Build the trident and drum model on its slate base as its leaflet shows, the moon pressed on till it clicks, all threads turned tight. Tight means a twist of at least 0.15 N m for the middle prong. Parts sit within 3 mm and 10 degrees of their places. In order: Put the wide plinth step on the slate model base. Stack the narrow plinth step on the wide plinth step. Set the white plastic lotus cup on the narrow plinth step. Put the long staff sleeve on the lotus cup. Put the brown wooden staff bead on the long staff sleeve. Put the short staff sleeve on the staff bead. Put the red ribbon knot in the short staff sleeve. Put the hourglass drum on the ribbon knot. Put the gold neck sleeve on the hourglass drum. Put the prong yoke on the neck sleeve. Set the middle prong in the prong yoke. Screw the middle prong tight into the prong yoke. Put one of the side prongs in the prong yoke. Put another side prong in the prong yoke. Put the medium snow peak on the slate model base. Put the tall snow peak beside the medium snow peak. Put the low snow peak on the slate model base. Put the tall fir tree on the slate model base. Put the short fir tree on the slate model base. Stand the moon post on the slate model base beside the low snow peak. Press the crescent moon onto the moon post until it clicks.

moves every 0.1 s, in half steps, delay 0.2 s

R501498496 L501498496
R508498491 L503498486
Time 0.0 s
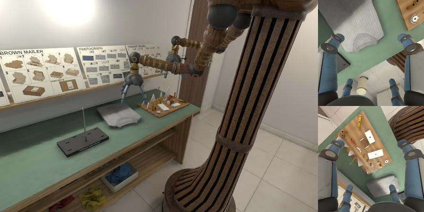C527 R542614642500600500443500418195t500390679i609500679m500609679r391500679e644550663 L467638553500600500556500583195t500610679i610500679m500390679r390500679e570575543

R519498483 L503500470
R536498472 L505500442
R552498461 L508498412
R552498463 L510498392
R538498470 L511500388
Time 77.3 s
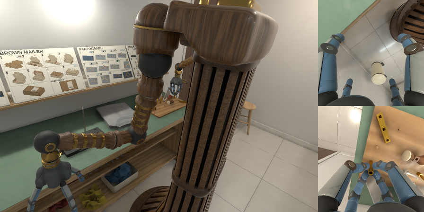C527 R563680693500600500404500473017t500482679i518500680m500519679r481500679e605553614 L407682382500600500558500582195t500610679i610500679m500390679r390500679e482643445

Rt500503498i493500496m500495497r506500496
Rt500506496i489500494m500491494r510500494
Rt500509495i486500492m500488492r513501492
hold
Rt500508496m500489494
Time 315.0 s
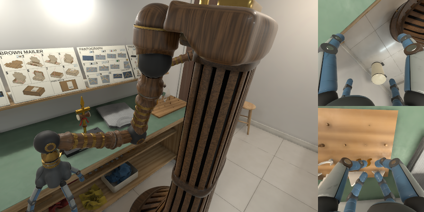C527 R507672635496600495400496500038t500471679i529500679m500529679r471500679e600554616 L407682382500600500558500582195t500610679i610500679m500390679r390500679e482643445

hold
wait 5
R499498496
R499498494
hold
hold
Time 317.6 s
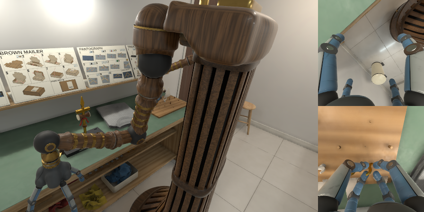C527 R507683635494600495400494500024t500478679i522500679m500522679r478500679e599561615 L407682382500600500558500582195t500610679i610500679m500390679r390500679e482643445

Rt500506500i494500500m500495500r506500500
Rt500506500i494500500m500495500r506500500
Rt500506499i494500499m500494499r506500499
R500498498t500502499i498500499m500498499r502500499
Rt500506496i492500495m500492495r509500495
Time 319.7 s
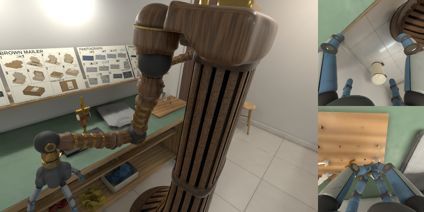C527 R502667627495600496400495500005t500490679i512500679m500514679r487501679e599552616 L407682382500600500558500582195t500610679i610500679m500390679r390500679e482643445

R446450419
R444452416
R442454416500500498500e436482515
R442456416e428486513
R440458416e427488511
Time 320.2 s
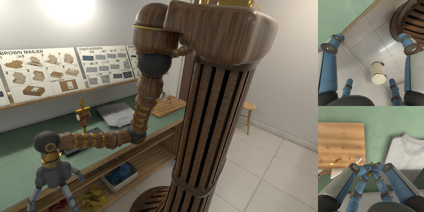C527 R488653606496600497400496500005t500490679i512500679m500514679r487501679e589545620 L407682382500600500558500582195t500610679i610500679m500390679r390500679e482643446

R440460416
R442460416
R442460416500500498500e412494502
R440460416e405490499
R438462415e405488495
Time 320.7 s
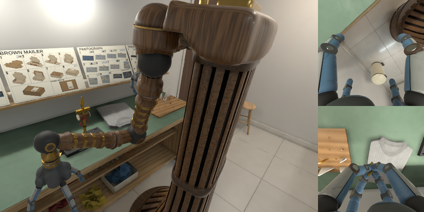C527 R472642584497600497400497500005t500490679i512500679m500514679r487501679e569542622 L407682382500600500558500582195t500610679i610500679m500390679r390500679e482643446

R441462414
R441462414500498500500
R440462416e402490480
R440464416500500500500
R440464416
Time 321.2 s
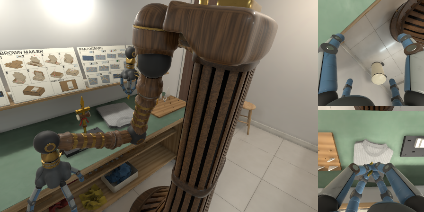C527 R455632561498600498400498499005t500490679i512500679m500514679r487501679e544539620 L407682382500600500558500582195t500610679i610500679m500390679r390500679e482643446

R440464416500500500500i482501489r518498489e403494466
R442464416e404486458
R440464416500500500500e407488454
R440466416e406490446
R440468416500500500500e412490445
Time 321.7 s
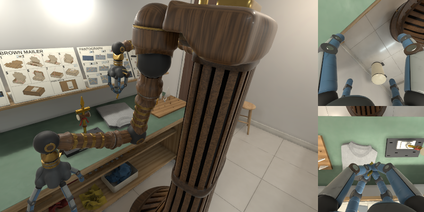C527 R439622538499600498400499500005t500489679i512500679m500514679r487500679e517536611 L407682381500600500558500582195t500610679i610500679m500390679r390500679e482643446

R443470414e412492437
R442470416502498500500e418492436
R442474416e423494433
R440478416e428496430
R442484418e429498424
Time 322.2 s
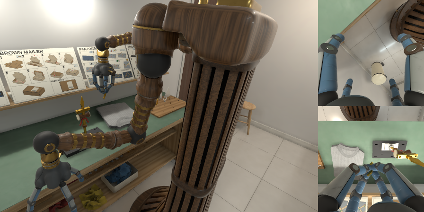C527 R422614515500600500400500499005t500489679i512500679m500514679r487500679e493532594 L407683381500600500558500582195t500610679i610500679m500390679r390500679e482643446

R451496426e440506430
R460508440500500502500e452510440
R473516460 Le500504498
R486514479
R496512491
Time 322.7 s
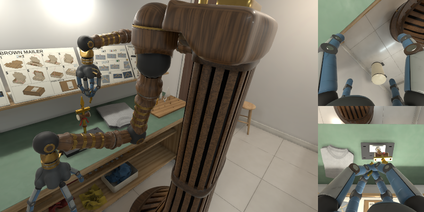C527 R408613495501600500400501499005t500489679i512500679m500514679r487500679e475532575 L407682381500600500558500582195t500610679i610500679m500390679r390500679e483642446

R499504496
hold
hold
hold
hold
hold
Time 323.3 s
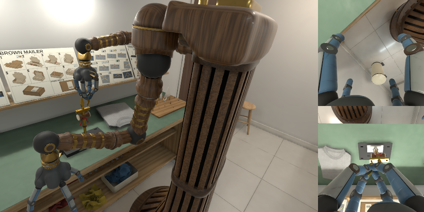C527 R406616493500600500400500499005t500489679i512500679m500514679r487500679e473535572 L407683381500600500558500582195t500610679i610500679m500390679r390500679e483643446

R508498503
R507498505
R506498503
hold
hold
hold
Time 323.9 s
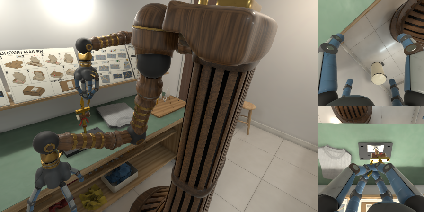C527 R406616493500600500400500499005t500489679i512500679m500514679r487500679e474535573 L407682381500600500558500582195t500610679i610500679m500390679r390500679e483643446

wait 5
R504502501500502502500
R504506501
R506510501499504504500
R506514501497504506500
R504516501e503508505
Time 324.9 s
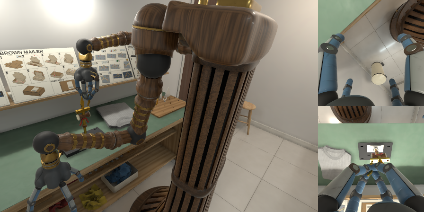C527 R406617493499600500400499500005t500489679i512500679m500514679r487500679e474535573 L407683381500600500558500582195t500610679i610500679m500390679r390500679e483643446

R502516500
R502514498i482502489m501482490r518499490
R502516498
hold
Ri482500489m500482489r518499489
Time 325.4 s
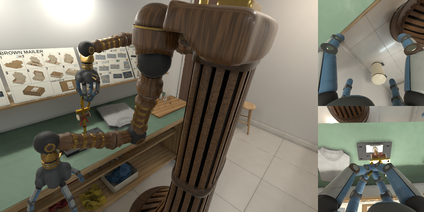C527 R407619493496600499400496502005t500490679i512500679m500514678r487500679e475536574 L407682381500600500558500582195t500610679i610500679m500390679r390500679e483643446

hold
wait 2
R502512498
R502506498500500500500
R505498497500504500500
R505490497502508500500
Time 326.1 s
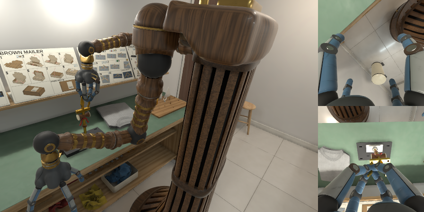C527 R406619493496600499400496502005t500490679i512500678m500514678r487501679e474536574 L407682381500600500558500582195t500610679i610500679m500390679r390500679e483643446

R505484497502508502500
R506484499502508502500
R508490501
hold
hold
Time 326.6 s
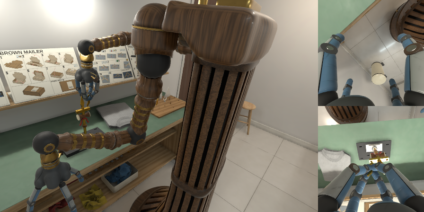C527 R406617493496600500400496507005t500490679i512500678m500514678r487500679e474535574 L407683381500600500558500582195t500610679i610500679m500390679r390500679e482643446

hold
hold
hold
hold
hold
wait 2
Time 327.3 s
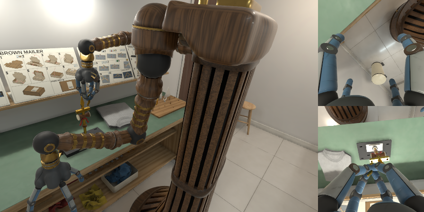C527 R407616493496600500400496508005t500490679i512500678m500514678r487500679e474535574 L407682381500600500558500582195t500610679i610500679m500390679r390500679e483643446

hold
R502500500500496500500
R502500502500492500500
R502504502498492500500
R502510502498492500500
R502516502e498506498
R502518500
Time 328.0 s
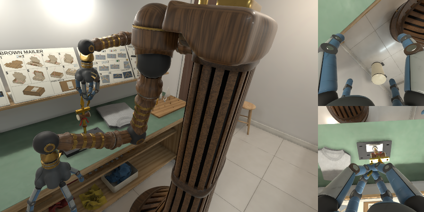C527 R406617493496600500400496504005t500490679i512500678m500514678r487500679e474535574 L407682381500600500558500582195t500610679i610500679m500390679r390500679e483643446

R502512498
R502508498
hold
hold
hold
